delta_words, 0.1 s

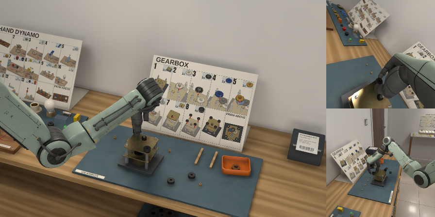R -54 963 1399, -1 100 2, -19 -2 98, 9, tips 19 36 148, 21 76 150, 8 52 85, -13 48 75. Camera 1944, 2 53 85, 100 -4 0

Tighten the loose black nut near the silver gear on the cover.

R left 1 up 1 cw 18 close 9t502513496i502486496m500500496r500500497
